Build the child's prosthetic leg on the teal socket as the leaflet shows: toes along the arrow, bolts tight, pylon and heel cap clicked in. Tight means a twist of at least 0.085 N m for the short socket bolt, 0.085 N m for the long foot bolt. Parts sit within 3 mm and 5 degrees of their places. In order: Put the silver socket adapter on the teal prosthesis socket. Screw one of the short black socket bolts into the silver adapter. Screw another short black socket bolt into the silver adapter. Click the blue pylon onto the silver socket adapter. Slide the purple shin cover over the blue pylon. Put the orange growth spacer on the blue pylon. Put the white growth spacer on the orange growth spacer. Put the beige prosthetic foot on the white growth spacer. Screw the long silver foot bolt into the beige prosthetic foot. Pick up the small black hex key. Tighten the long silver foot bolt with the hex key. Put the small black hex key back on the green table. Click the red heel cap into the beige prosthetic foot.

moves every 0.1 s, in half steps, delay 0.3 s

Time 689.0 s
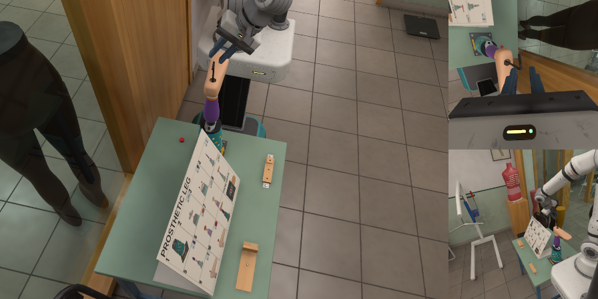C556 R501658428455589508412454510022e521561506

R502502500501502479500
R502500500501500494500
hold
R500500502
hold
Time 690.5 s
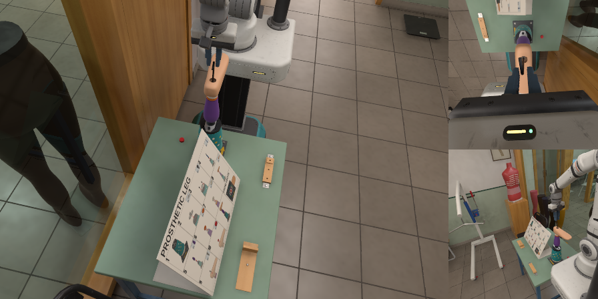C556 R500665429503600508401501516014e520561504

hold
hold
R500500500500500500486
hold
hold
hold
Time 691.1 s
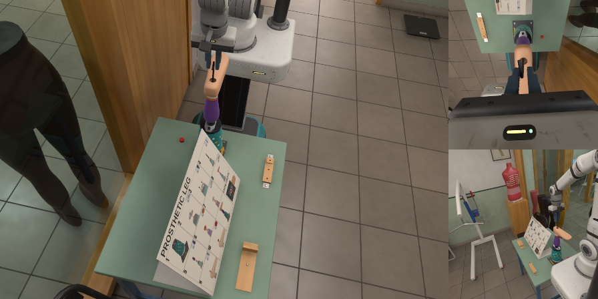C556 R500667429503600508401501516014e519561503

hold
hold
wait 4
R501500504496500501500
R501500506490500502500
R502500508488500503500
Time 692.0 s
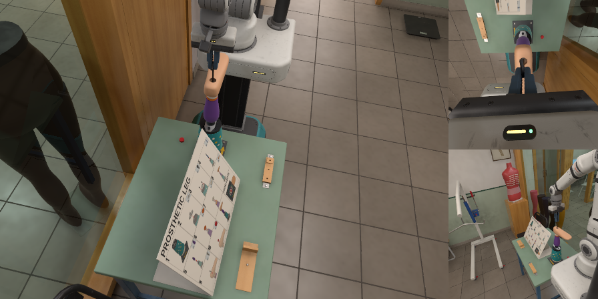C556 R500667429502600508401501516004e519561503

R502500508490508502500
R501500504495542503500
R500500502499580502500
R500500502500598500500
R500500502500602500500
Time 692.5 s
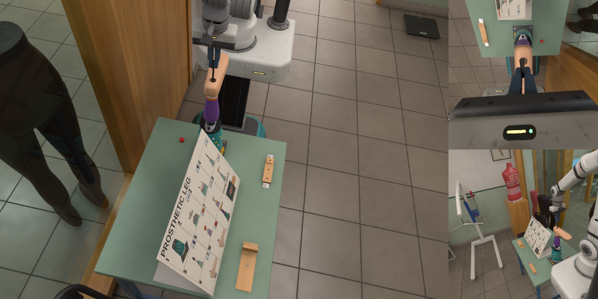C556 R500667430501600501402501518004e521561508

R500500502500602500500
R500500500500602500500
R500500500500602500500
R500500500500602500500
R500500500500602500500
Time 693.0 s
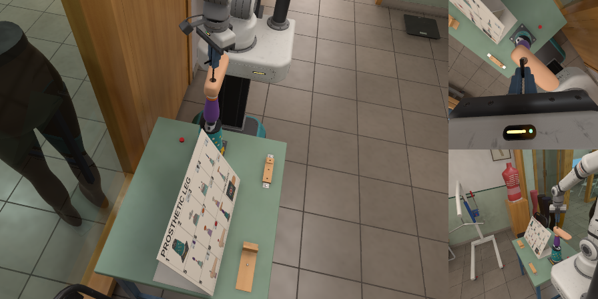C556 R500667431500600500448500585004e521561509

R500500500500604500500
R500500500500604500500
R500500500500602500500
R500500502500602500500
R500500502500602500500
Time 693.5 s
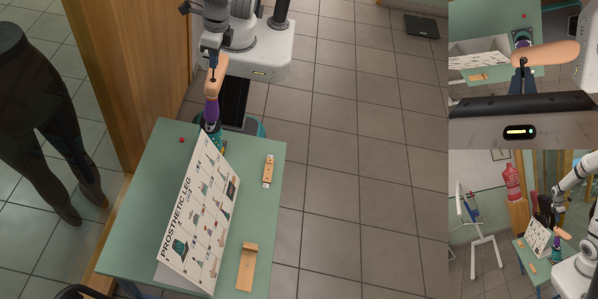C556 R500667431500600500539500592004e521561509

R500500500500602500500
R500500500500596500500
R500500500500560502500
R500500500500522502500
R500500500500504500500
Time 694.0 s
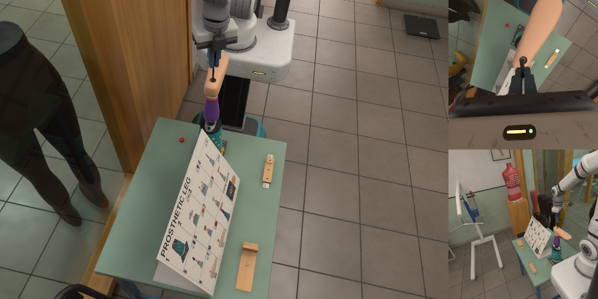C556 R500667431501600500597500523004e521561509

R500500500
hold
hold
R500494500
R500490500500492500500
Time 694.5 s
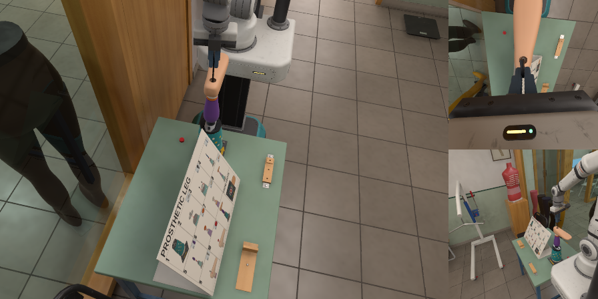C556 R500667431500600500600500496004e521561509

R500492500500454500500
R500496500500414500500
R500500500500394500500
R500500500502390500500
R500500500502390500500
R500500500500390498500
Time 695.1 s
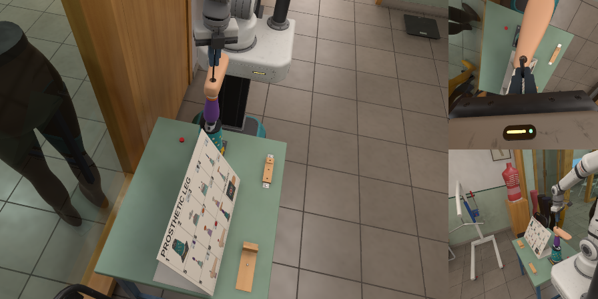C556 R500666431500600500596500528004e521561510

R500500500500390498500
R500498500500390500500
R500498500502390500500
R500500500502388500500
R500500500500388500500
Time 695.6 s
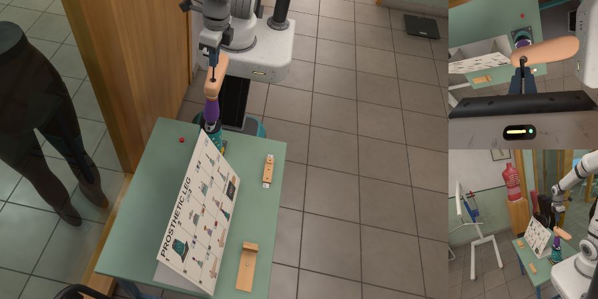C556 R500666431500600500527500596004e521561510

R500500500500390500500
R500500500500390500500
R500500500502390500500
R500500500502390500500
R500500500500388500500
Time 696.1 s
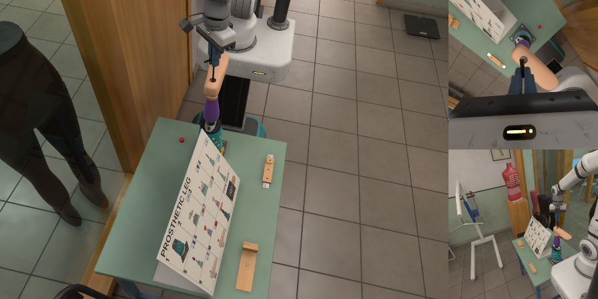C556 R501666431500600500432500573004e521561510

R500498500500388498500
R500498502502390500500
R500500500502390500500
R500500500500390500500
R498500500500390498500
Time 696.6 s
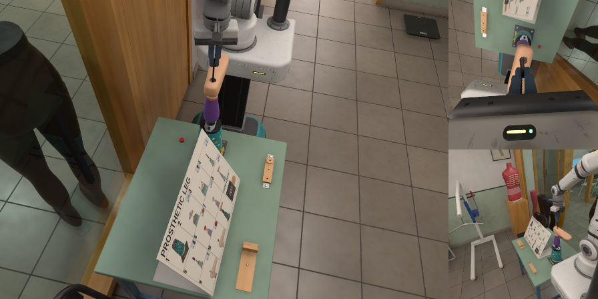C556 R501666431500600500402500480004e521561510

R500500500500390500500
R500500500500388500500
R500500500500388500500
R500498500500390500500
R500498500500398500500
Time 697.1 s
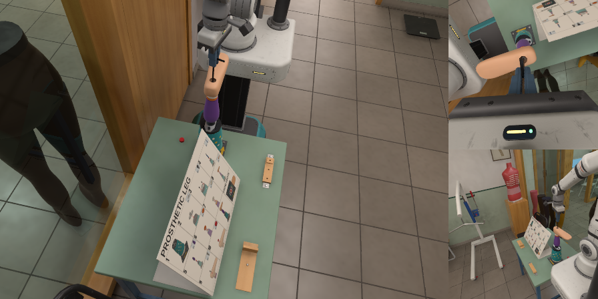C556 R500666431500600500464500407004e521561510

R500500500500434500500
hold
R500500500500496500500
hold
hold
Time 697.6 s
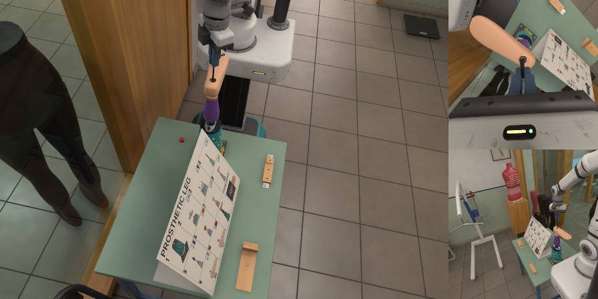C556 R501666431500600500550500414004e521561510

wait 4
R500502500
R500504500
R500506500
R500506500
hold
hold
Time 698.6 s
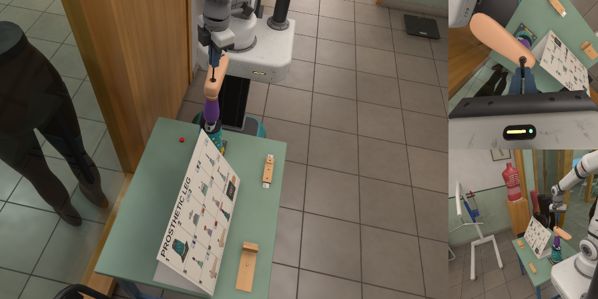C556 R501666431500600500552500414004e521561510

hold
R500500502500544500500
R500500502500590500500
R500500500500608500500
R500500500500610500500
R500500500500610500500
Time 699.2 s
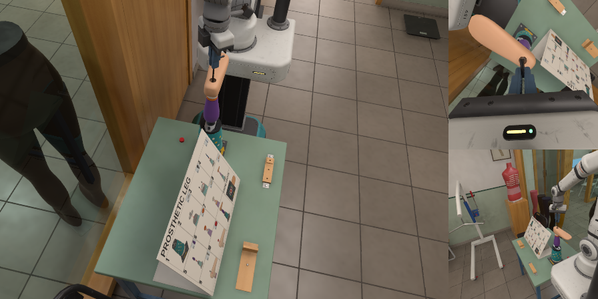C556 R501667431500600500541500409004e521561509

R500500500500610500500
R500500500500610500500
R500500502500610500500
R500500502500610500500
R500500502500610500500
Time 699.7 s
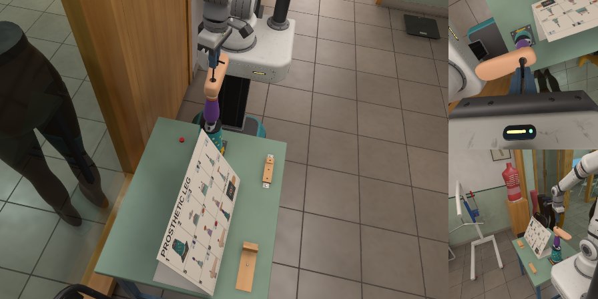C556 R501667431500600500445500416004e521561509

R500500500502610500500
R500500500502610500500
R500500502500612500500
R500500502500612500500
R500500502500610500500
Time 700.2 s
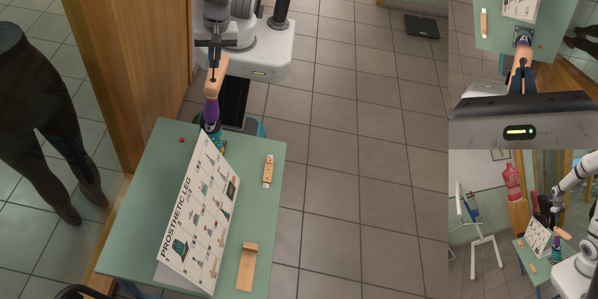C556 R500667431500600500400500502004e521561509

R500500502502610500500
R500500502502610500500
R500500502500610500500
R500500502500610500500
R500500502500610500500
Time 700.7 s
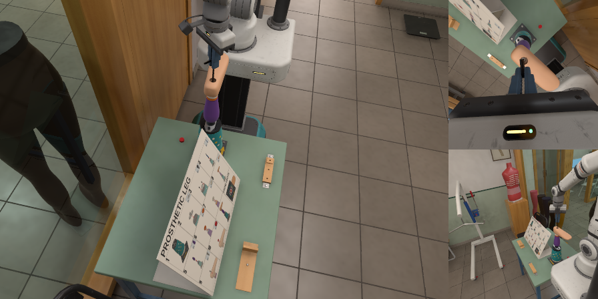C556 R500667431500600500450500586004e521561509

R500500500502610500500
R500500500502612500500
R500500502500612500500
R500500502500610502500
R500500502500610502500
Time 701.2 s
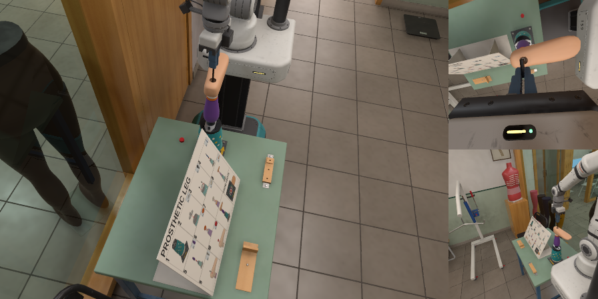C556 R500667431500600500546500589004e521561509

R500500500500602500500
R500496500500566500500
R500492500500518500500
R500492500502458500500
R500494500502414500500
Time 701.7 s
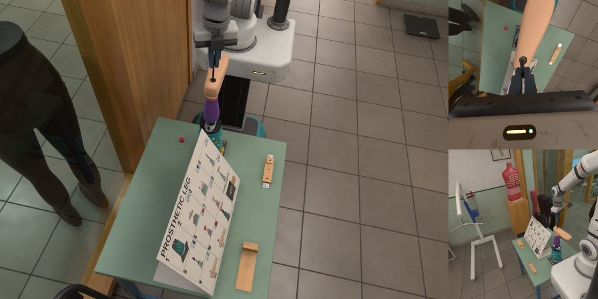C556 R500667431500600500600500509004e521561509

R500498500500394500500
R500500500500390498500
R500500500500390498500
R500500500500390500500
R500500500500390500500
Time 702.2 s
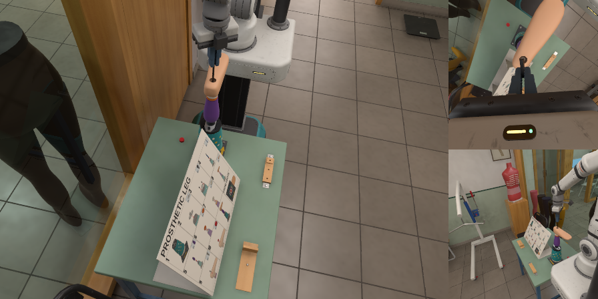C556 R500666431500600501588500548004e521561510

R500498500500390500500
R500500500500390500500
R500500500502388500500
R500500500502388500500
R500500500500390498500
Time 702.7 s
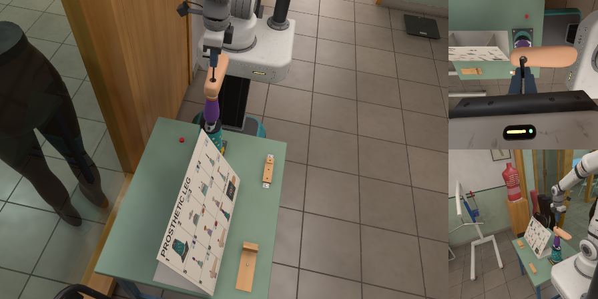C556 R500666431500600500506500600004e521561510

R500500500500390498500
R500498500500390500500
R500498500500390500500
R500500500502388500500
R500500500502388500500
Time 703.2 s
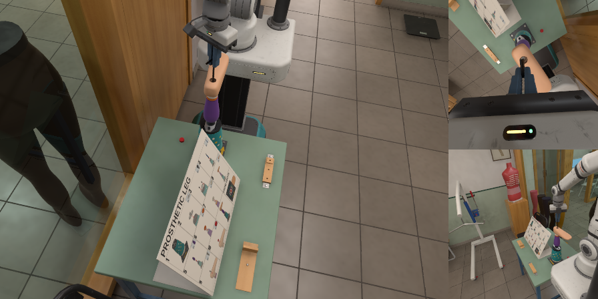C556 R500666431501600500418501557004e521561510

R500500500500390500500
R500500500500390500500
R500500500500390500500
R500500500500390500500
R500500500500390500500
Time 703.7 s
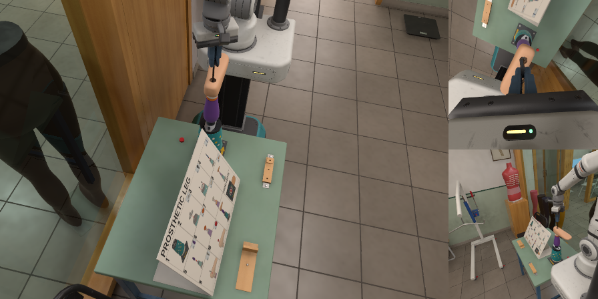C556 R501666431500600500408500460004e521561510

R500498500500388500500
R500498500500388500500
R498500500502390500500
R498500500502398500500
R500502500500434498500
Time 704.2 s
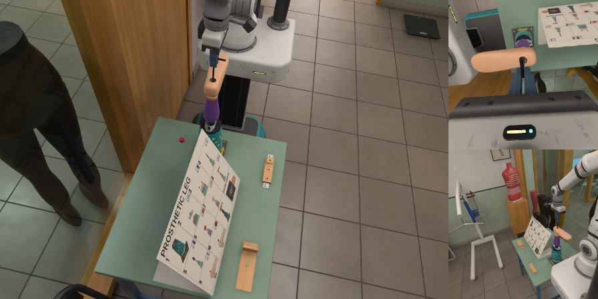C556 R501666431500600500486500401004e521561510

R500504500
R500506500500496500500
R500506500
hold
hold
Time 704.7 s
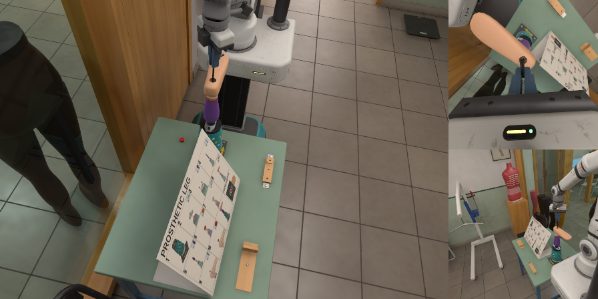C556 R500666431500600500553500415004e521561510

hold
R500500500500544500500
R500500500500590500500
R500502500500610500500
R500502500500610502500
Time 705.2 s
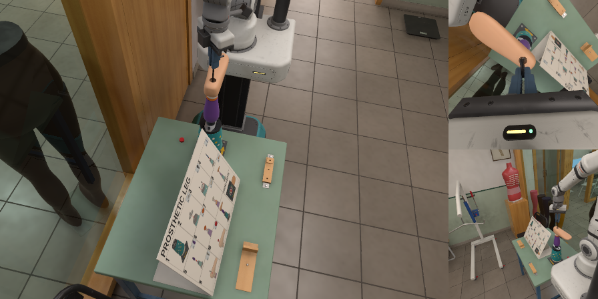C556 R500667431500600500550500414004e521561509

R500502502500610502500
R500502502500610500500
R500502502500612500500
R500502500500612500500
R500502500500610502500
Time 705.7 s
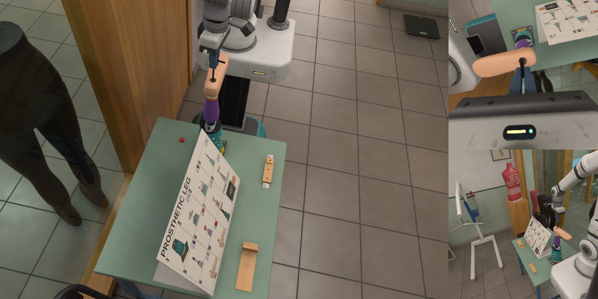C556 R501667431500600500455500411004e521561509

R500502500500610500500
R500502502500610500500
R500502502500612500500
R500502502500612500500
R500502502502610500500
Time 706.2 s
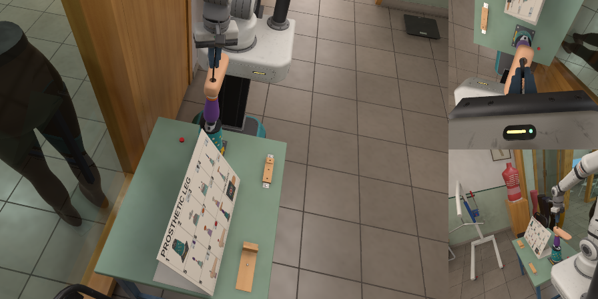C556 R500667431500600500400500492004e521561509

R500502500502610500500
R500502502502610500500
R500502502500610500500
R500502502500612500500
R500502502500612500500
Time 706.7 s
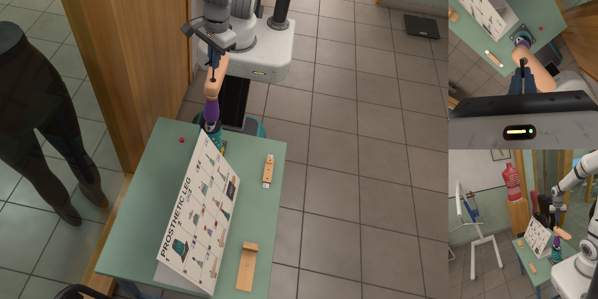C556 R500667430500600500441500581004e521561509

R500502502500610500500
R500502502500610500500
R500502502500612500500
R500502500500612500500
R500502500500610500500
